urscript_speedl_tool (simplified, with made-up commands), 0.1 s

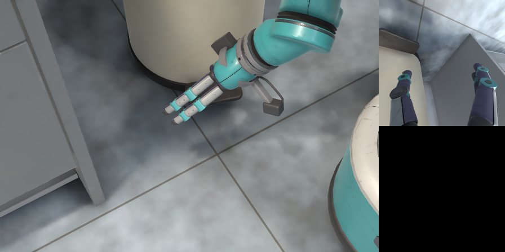R -8 786 515, -60 79 10, -50 -27 -83, 106, tips 0 -63 122, 10 62 123, -10 62 123. Camera 948, -2 87 50, 100 2 0

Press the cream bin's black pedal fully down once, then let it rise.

speedl(in_tool([-0.023, 0.090, -0.052, -0.07, 0.06, -0.15]), a=5)
rq_move(0)
set_thumb([0.000, 0.000, 0.000])
set_index([0.000, 0.000, 0.000])
set_middle([0.000, 0.000, 0.000])
